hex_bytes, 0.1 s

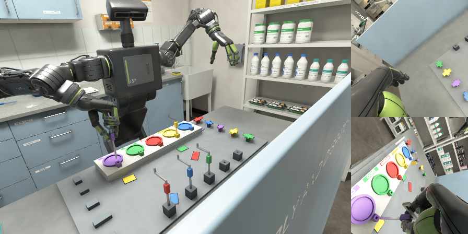R -215 268 523, 28 91 -30, 75 -1 66, 1, tips 15 35 124, 16 57 125, 7 45 63, -10 42 56, -22 42 51. L 210 123 920, 0 100 0, -67 0 75, 96, tips 15 12 123, 21 -106 124, 4 -106 125, -13 -107 122, -28 -104 102. Base. Camera 423, -2 39 92, 100 6 0

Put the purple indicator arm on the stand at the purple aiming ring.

80A80181E7F9804814FFF800800800800800800800800800800800800800800800800800800800800800000800800800800800800800800800800800800800800800800800800
